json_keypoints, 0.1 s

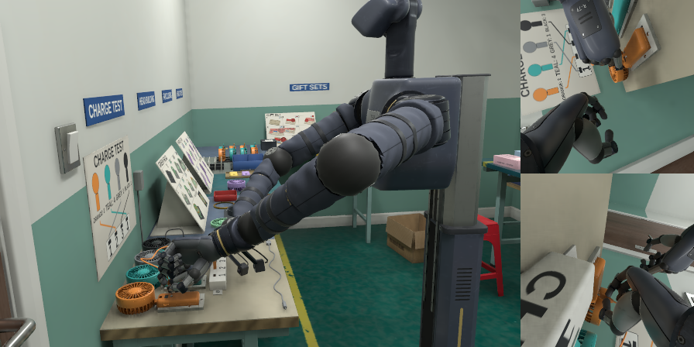R 648 167 42, 89 10 -45, -8 100 6, 0, tips 18 37 107, 19 54 109, 6 45 63, -10 43 56, -22 42 51. L 612 316 115, 61 63 -49, -72 70 1, 11, tips 18 -28 106, 18 -65 108, 7 -44 74, -10 -40 66, -21 -39 60. Base. Camera 397 1113 521, 1 -98 -21, -100 -1 -3
{"right": {"points": [541.2, 156.0, 96.0, 648.7, 157.5, 41.8, 647.1, 177.4, 43.0], "thumb": [18.4, 37.2, 106.6], "index": [18.7, 54.5, 108.7], "middle": [6.4, 45.5, 62.5], "ring": [-9.8, 43.0, 55.9], "little": [-22.4, 42.3, 51.0]}, "left": {"points": [539.0, 241.3, 174.4, 600.4, 327.3, 115.4, 622.8, 305.4, 115.2], "thumb": [17.5, -28.3, 106.2], "index": [17.7, -65.2, 107.7], "middle": [6.6, -43.9, 74.5], "ring": [-9.9, -40.4, 65.8], "little": [-21.5, -39.0, 59.7]}, "base": [0.0, 0.0, 0.000]}

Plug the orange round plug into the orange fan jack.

{"right": {"points": [536.6, 157.5, 93.6, 643.6, 159.6, 38.5, 642.0, 179.5, 39.6], "thumb": [23.2, 58.5, 91.3], "index": [22.8, 37.0, 95.1], "middle": [6.4, 45.5, 62.6], "ring": [-10.1, 43.6, 55.6], "little": [-22.1, 42.2, 51.1]}, "left": {"points": [538.8, 241.6, 174.6, 600.3, 327.5, 115.5, 622.5, 305.8, 115.3], "thumb": [17.5, -28.1, 106.3], "middle": [6.6, -43.9, 74.6], "little": [-21.1, -39.1, 59.1]}, "base": [-0.1, 0.0, 0.000]}
